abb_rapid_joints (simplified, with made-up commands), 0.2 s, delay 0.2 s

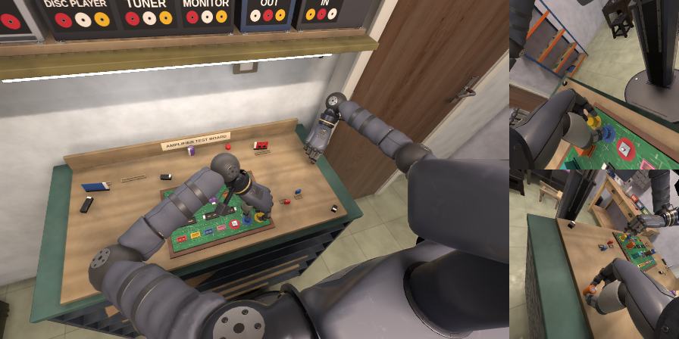R joints 66 34 -63 55 101 -104 -111, 552 -252 46, 0 0 -100, -67 74 0, 4, tips 15 34 124, 16 62 125, 7 44 65, -10 41 57, -21 41 52. L joints 53 37 -62 112 93 -81 -54, 376 63 67, 2 1 -100, 50 87 2, 12, tips 15 -28 123, 15 -67 125, 7 -43 74, -10 -40 66, -22 -39 59. Torso joints 718. Camera 78 252 739, 55 -29 -78, -34 -93 11
T_ROB_R: MoveAbsJ [66.3,33.7,-63.5,55.3,101.0,-103.8,-110.9], v10, fine, tool0;
T_ROB_R: g_MoveTo 3.6;
T_ROB_R: Set_thumb [15.3,34.1,123.9];
T_ROB_R: Set_index [15.8,62.0,125.3];
T_ROB_R: Set_middle [6.7,43.6,65.0];
T_ROB_R: Set_ring [-9.6,41.2,56.9];
T_ROB_R: Set_little [-21.5,40.7,51.9];
T_ROB_L: MoveAbsJ [52.9,37.3,-62.2,112.4,92.7,-81.5,-54.0], v10, fine, tool0;
T_ROB_L: g_MoveTo 12.2;
T_ROB_L: Set_thumb [14.9,-27.6,123.3];
T_ROB_L: Set_index [15.4,-66.5,125.4];
T_ROB_L: Set_middle [6.5,-43.2,73.6];
T_ROB_L: Set_ring [-10.1,-40.2,65.9];
T_ROB_L: Set_little [-21.7,-39.3,59.2];
Set_torso [718.2];

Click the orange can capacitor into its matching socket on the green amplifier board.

T_ROB_R: MoveAbsJ [66.5,33.8,-63.4,55.5,101.1,-104.0,-110.7], v10, fine, tool0;
T_ROB_R: g_MoveTo 0.0;
T_ROB_R: Set_thumb [16.3,44.2,120.9];
T_ROB_R: Set_index [16.8,51.7,121.8];
T_ROB_R: Set_middle [6.7,44.6,62.5];
T_ROB_R: Set_ring [-10.6,43.3,55.6];
T_ROB_R: Set_little [-21.4,41.5,50.8];
T_ROB_L: MoveAbsJ [53.7,37.6,-60.7,113.0,95.3,-82.5,-53.3], v60, fine, tool0;
T_ROB_L: g_MoveTo 14.3;
T_ROB_L: Set_thumb [15.2,-25.8,124.9];
T_ROB_L: Set_index [15.2,-65.8,125.4];
T_ROB_L: Set_middle [6.5,-43.4,73.6];
T_ROB_L: Set_ring [-10.1,-40.2,66.1];
T_ROB_L: Set_little [-21.4,-39.3,58.9];
